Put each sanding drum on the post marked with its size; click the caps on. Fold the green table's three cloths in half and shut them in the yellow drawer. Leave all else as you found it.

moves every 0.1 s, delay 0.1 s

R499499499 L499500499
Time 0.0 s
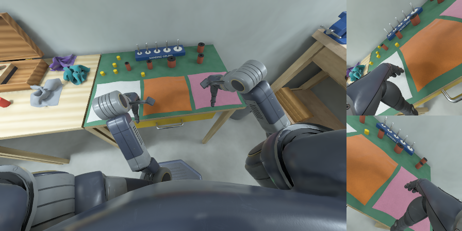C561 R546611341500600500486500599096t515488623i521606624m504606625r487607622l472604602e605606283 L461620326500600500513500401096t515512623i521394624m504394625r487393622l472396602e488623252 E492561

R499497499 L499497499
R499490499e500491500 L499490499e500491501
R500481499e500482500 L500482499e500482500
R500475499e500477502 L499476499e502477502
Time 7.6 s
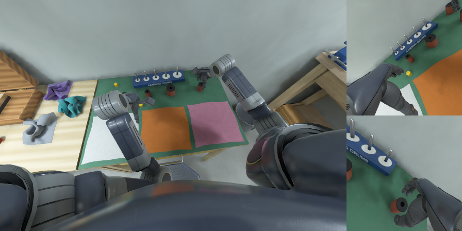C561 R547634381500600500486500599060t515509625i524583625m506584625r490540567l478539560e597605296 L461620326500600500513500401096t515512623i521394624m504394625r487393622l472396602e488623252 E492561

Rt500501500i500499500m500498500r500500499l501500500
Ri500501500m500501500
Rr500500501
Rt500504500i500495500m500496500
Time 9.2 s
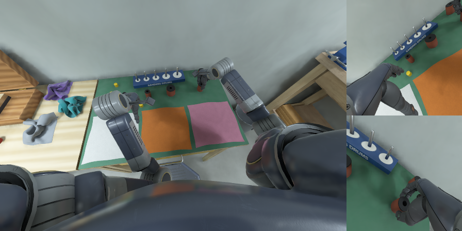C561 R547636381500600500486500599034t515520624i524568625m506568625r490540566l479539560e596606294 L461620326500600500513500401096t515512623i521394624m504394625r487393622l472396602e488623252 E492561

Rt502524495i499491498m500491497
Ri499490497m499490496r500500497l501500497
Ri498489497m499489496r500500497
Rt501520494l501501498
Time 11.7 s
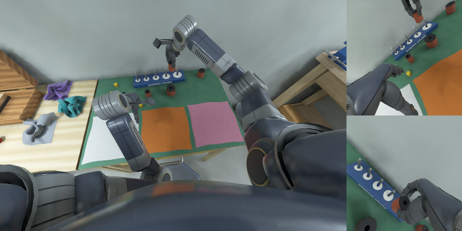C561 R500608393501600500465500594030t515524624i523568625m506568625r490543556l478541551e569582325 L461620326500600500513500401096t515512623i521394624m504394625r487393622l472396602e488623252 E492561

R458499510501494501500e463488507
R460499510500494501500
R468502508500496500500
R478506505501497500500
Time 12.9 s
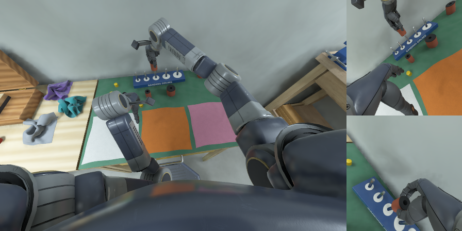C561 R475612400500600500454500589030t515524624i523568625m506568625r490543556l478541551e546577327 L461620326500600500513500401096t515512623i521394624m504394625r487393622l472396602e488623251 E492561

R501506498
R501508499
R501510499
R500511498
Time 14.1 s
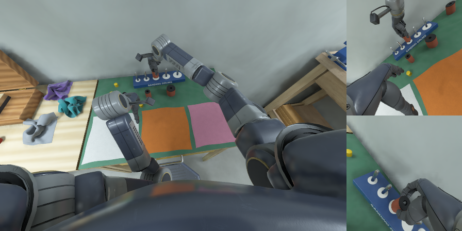C561 R475627400500600500454500589031t515522624i524568625m506569625r490543556l478541551e547583325 L461620326500600500513500401096t515512623i521394624m504394625r487393622l472396602e488623251 E492561

R500505499
R500504499
hold
hold
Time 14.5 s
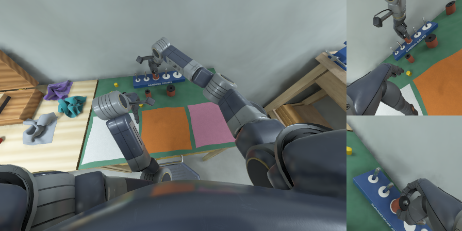C561 R475629400500600500454500589031t515522624i524568625m506569625r490543556l478541551e546585325 L461620326500600500513500401096t515512623i521394624m504394625r487393622l472396602e488623251 E492561

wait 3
R501499499
hold
hold
R500499498
hold
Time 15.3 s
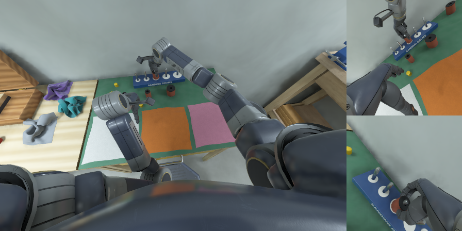C561 R476629400500600500454500589031t515522624i524568625m506569625r490543556l478541551e546585325 L461620326500600500513500401096t515512623i521394624m504394625r487393622l472396602e488623251 E492561

Rt500516496i499492498m500492497
Rt500506499i500497499m500497499
Rt500499500i500501500m500501500
Rt500498500i500502500m500502500
Rt500497500i500503500m500503500
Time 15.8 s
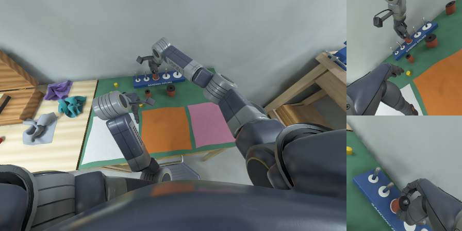C561 R476629400500600500454500589033t515521624i524569625m506570625r490543556l478541551e547585325 L461620326500600500513500401096t515512623i521394624m504394625r487393622l472396602e488623251 E492561

Rt500496500i500504500m500504500
Rt500490500i500512500m500511500r500498504l500500503
Rt500492500r500499504l500499503
Rt500495500r500498507l501498506
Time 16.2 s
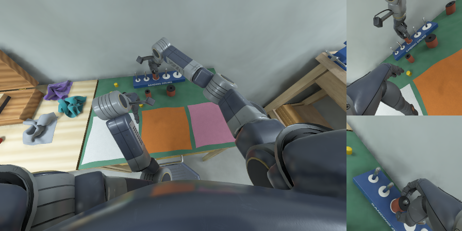C561 R476629400500600500454500589045t515516624i524575625m506576625r490542557l478541552e547585325 L461620326500600500513500401096t515512623i521394624m504394625r487393622l472396602e488623252 E492561

Rl501499503
Rr500500503l500500503
Rr500500502l500500502
Rr500500502
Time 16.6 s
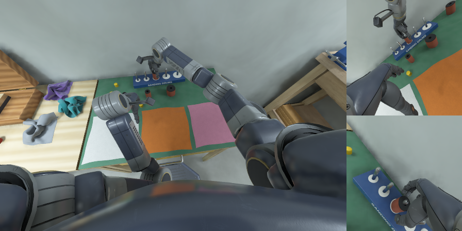C561 R476629400500600500454500589057t514511624i524582625m506582625r490541564l478540558e547585325 L461620326500600500513500401096t515512623i521394624m504394625r487393622l472396602e488623251 E492561

hold
Rr500500502l501500501
R500498499t501496500i500504500m501504500
R500492499t501494500i500506500m501506500e501494502
R500484499l500499501e501490504
R501474499i500503500m500503500
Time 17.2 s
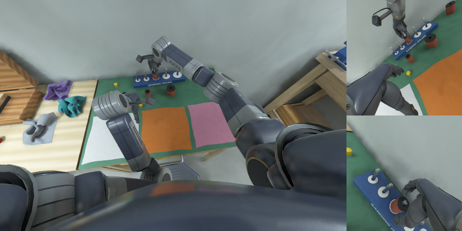C561 R476627400500600500454500589065t515507624i524586625m507587625r490541566l479540559e547584325 L461620326500600500513500401096t515512623i521394624m504394625r487393622l472396602e488623252 E492561

R503468499t500499500
R510471500500501500500
R520478502500503500500
R531487504500504501500
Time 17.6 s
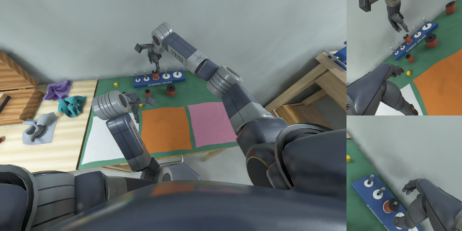C561 R479615401500600500455500589069t515505624i524588625m507588625r490541566l479539560e549579327 L461620326500600500513500401096t515512623i521394624m504394625r487393622l472396602e488622252 E492561

R540496506499505500500
R544501506499506500500e528504497
R543501505500506500500e528505496
R543501505500506500500e526505495
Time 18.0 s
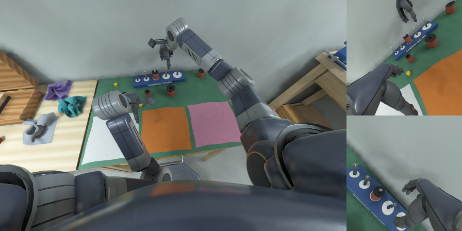C561 R496613403500600500463500593069t515505624i524588625m507588625r490541566l479539560e560580326 L461620326500600500513500401096t515512623i521394624m504394625r487393622l472396602e488623251 E492561

R542500505500506500500e524504495
R543500505500506500500e524503494
R543501505500506500500
R542501506500506500500
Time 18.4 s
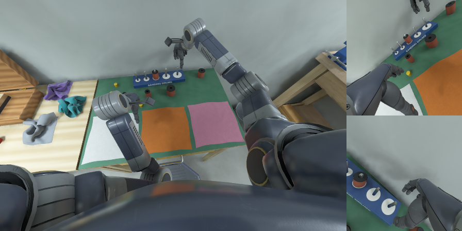C561 R515614406499600500471500596069t515505624i524588625m507588625r490541566l479539560e572583324 L461620326500600500513500401096t515512623i521394624m504394625r487393622l472396602e488623252 E492561

R542503506499506499500
R541507505500507499500
R540511505500506500500
R540513505500506500500e515505492
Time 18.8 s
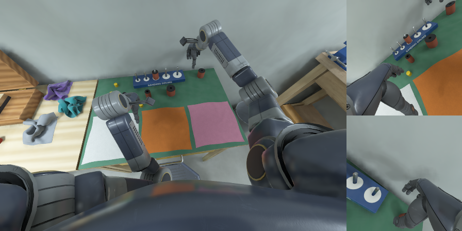C561 R534616409500600500481500598069t515505624i524588625m507588625r490541566l479539560e580585320 L461620326500600500513500401096t515512623i521394624m504394625r487393622l472396602e488623252 E492561

R539514505500506500500e514504492
R532519504500505500500e509507492
R524524503500504500500
R513527501
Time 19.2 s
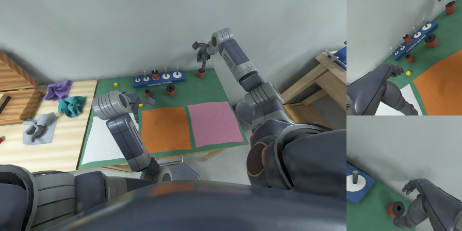C561 R549624411499600499489501599069t515505624i524588625m507588625r490541566l479539560e586588316 L461620326500600500513500401096t515512623i521394624m504394625r487393622l472396602e488623252 E492561

R503526499
R499521498
R499515499
R499508499
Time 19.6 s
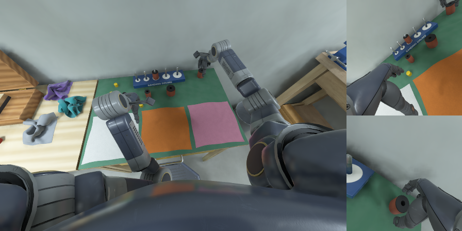C561 R552635411499600499490501599069t515505624i524588625m507588625r490541566l479539560e585593314 L461620326500600500513500401096t515512623i521394624m504394625r487393622l472396602e488623251 E492561

hold
hold
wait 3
R499498499
hold
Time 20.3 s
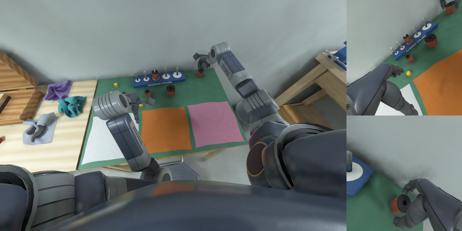C561 R552637411499600499490500599069t515505624i524588625m507588625r490541566l479539560e585594313 L461620326500600500513500401096t515512623i521394624m504394625r487393622l472396602e488623252 E492561

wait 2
R499499499t500506500i500494500m500495500
hold
Rm500495500
Rt500505500i500495500m500495500
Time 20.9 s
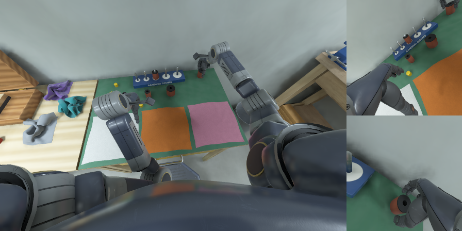C561 R552636412499600499490500599061t515509624i524584625m506585625r490541566l479539560e585594313 L461620326500600500513500401096t515512623i521394624m504394625r487393622l472396602e488623252 E492561

Ri500495500m500495500
Rt500504500i500495500m500495500
Rt500504500i500495500m500495500
Rt500504500i500495500m500495500
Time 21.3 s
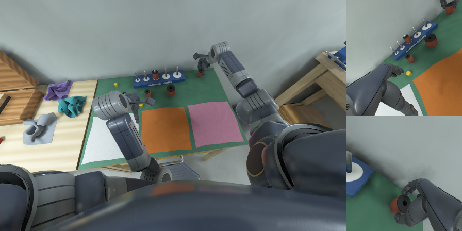C561 R552636412499600499490500599050t515514624i524578625m506579625r490541566l479539560e585594313 L461620326500600500513500401096t515512623i521394624m504394625r487393622l472396602e488623252 E492561

Rt500504500i500495500m500495500
Rt500499500i500495500m500495500
Ri500495500m500495500
Ri499500500m500498500
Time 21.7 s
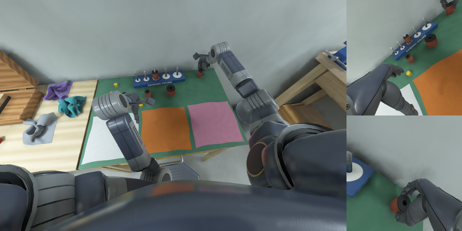C561 R552636412499600499490500599042t515516624i524572625m506573625r490541566l479539560e585594314 L461620326500600500513500401096t515512623i521394624m504394625r487393622l472396602e488623252 E492561

Rt500507499i500498499m500498499r500500499l500500499
Rt500513498i499496499m500496498r500500497l501500497
Rt501517498i499493499m500494498
Rt501514498r500500497l501501497
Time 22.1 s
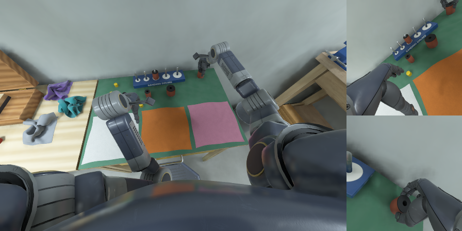C561 R552636412499600499490501599040t515516624i524571625m506571625r490541565l479539559e585594313 L461620326500600500513500401096t515512623i521394624m504394625r487393622l472396602e488623251 E492561

Rt501514498i499492499m499492498r500500497l501500497
R499499499r500500497
Rr500500497l500500498
Rt501514498r500500497l500500498
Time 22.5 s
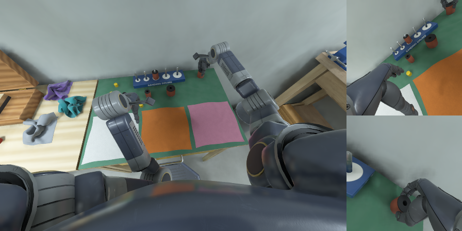C561 R552636412499600499490500599038t515518624i523570625m506571625r490540561l480539555e585594313 L461620326500600500513500401096t515512623i521394624m504394625r487393622l472396602e488623252 E492561

hold
R498495499m500494498r500501497l500501498
R497488498
R494479498
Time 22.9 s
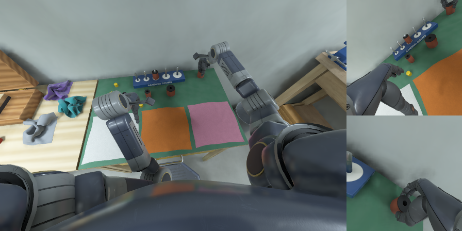C561 R551636412499600499490501599038t515518624i523570626m506570625r490540558l479539553e585593314 L461620326500600500513500401096t515512623i521394624m504394625r487393622l472396602e488623252 E492561

R492471498
R490463498r499501499l500501499e501483508
R490459497e501479510
R487460497
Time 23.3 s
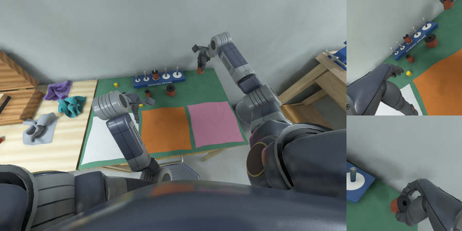C561 R548624411499600500490500599038t515518624i523570626m506570625r490541557l479540552e585589316 L461620326500600500513500401096t515512623i521394624m504394625r487393622l472396602e488623252 E492561

R482465497
R476474496500498500500
R469483495500496499500
R463490494500494499500
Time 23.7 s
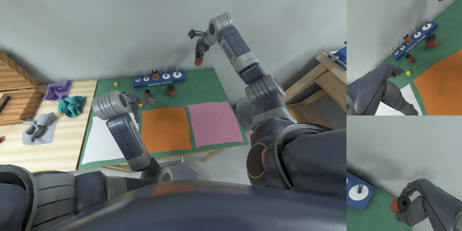C561 R541610410499600500489500599038t515518624i523570626m506570625r490542556l478541551e583582320 L461620326500600500513500401096t515512623i521394624m504394625r487393622l472396602e488623252 E492561

R459495493500494500500e483494508
R457499493500494500500
R457500493500494500500
R457499493500494500500
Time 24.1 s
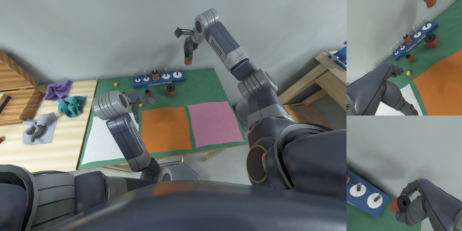C561 R524608408500600499480501598038t515518624i523570626m506570625r490542556l478541551e576579323 L461620326500600500513500401096t515512623i521394624m504394625r487393622l472396602e488623252 E492561

R457498493501494500500
R457499493501494501500
R457499493500494501500e476493505
R463501494500494500500
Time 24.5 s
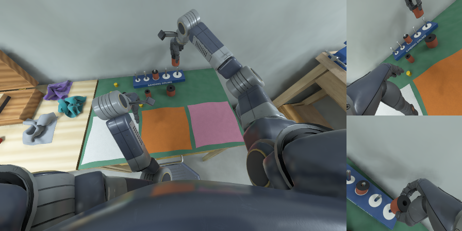C561 R505608406500600500471500596038t515518624i523570626m506570625r490542556l478541551e565579326 L461620326500600500513500401096t515512623i521394624m504394625r487393622l472396602e488623252 E492561

R472505495500496500500
R483509496500498500500
R494512497t500514498r500501499l500501500
R499510498
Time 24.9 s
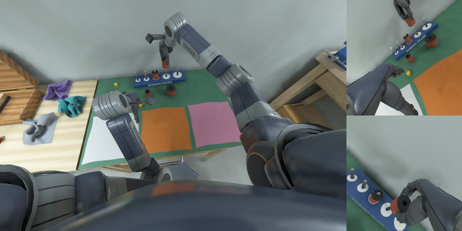C561 R492610404500600499465501594038t515518624i523570626m506570625r490542556l478541551e558578327 L461620326500600500513500401096t515512623i521394624m504394625r487393622l472396602e488623251 E492561

hold
hold
hold
R501501500500500502500
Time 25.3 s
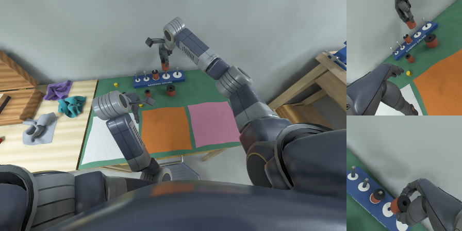C561 R492613404500600499465501594038t515518624i523570626m506570625r490543556l478542551e557579327 L461620326500600500513500401096t515512623i521394624m504394625r487393622l472396602e488623251 E492561

R502503500499500503500
R501505500499500502500
R500507499
R500510498
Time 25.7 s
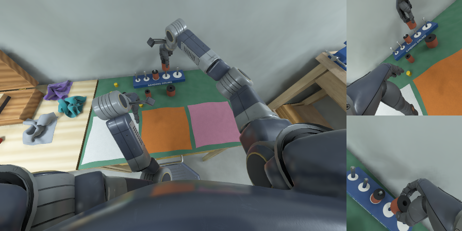C561 R492614404497600498465500594038t514518624i523570626m506571625r490543556l478542551e558580327 L461620326500600500513500401096t515512623i521394624m504394625r487393622l472396602e488623251 E492561

R500511499
R500511499
R500511499
R500511499
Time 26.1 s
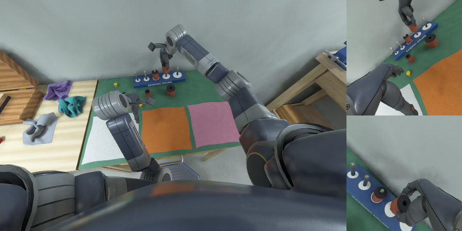C561 R492619404497600498465501594039t514517624i523570626m506571625r490543556l478542551e558583326 L461620326500600500513500401096t515512623i521394624m504394625r487393622l472396602e488623252 E492561

R500511498
R500511498
R500510499
R500509499
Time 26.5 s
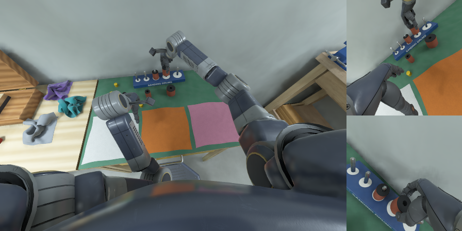C561 R492625404497600498465501594039t514517624i523570626m506571625r490543556l478542551e558586325 L461620326500600500513500401096t515512623i521394624m504394625r487393622l472396602e488623251 E492561

R499507499
R499505499
R500503498
hold
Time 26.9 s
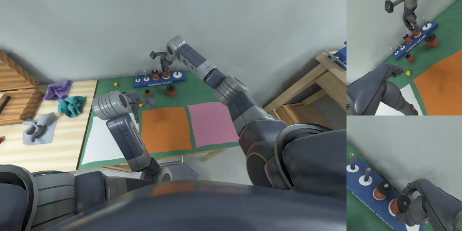C561 R492629404497600498465500594039t514517624i523570626m506571625r490543556l478542551e557587324 L461620326500600500513500401096t515512623i521394624m504394625r487393622l472396602e488623251 E492561

R500500499
hold
hold
Rt501512498i500494498m500496499
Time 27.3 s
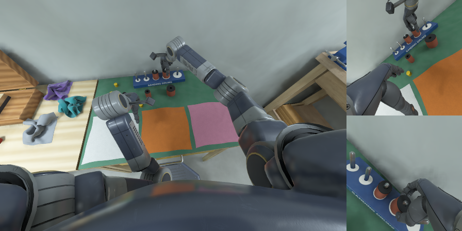C561 R492629404497600498465500594039t514517624i523570626m506571625r490543556l478542551e557588324 L461620326500600500513500401096t515512623i521394624m504394625r487393622l472396602e488623251 E492561

Rt500504500i500498500m500498500
Rt500499500i500501500m500501500
Rt500498500i499502500m500502500
Rt500497500i500503500m500503500
Rt500496500i500504500m500504500
